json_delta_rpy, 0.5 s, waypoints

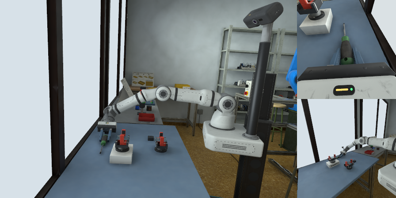R 742 314 16, -21 84 -49, 97 24 0, 34. Base. Camera 295 1345 469, 19 -97 -18, -98 -20 6

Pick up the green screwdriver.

{"arm": {"position": {"x": 0.4, "y": 0.3, "z": 15.8}, "rotation": {"roll": 0.1, "pitch": 0.0, "yaw": 0.0}, "grip": 0.00}, "base": {"forward": 0.2, "left": 0.0, "turn_left": 0.0}}
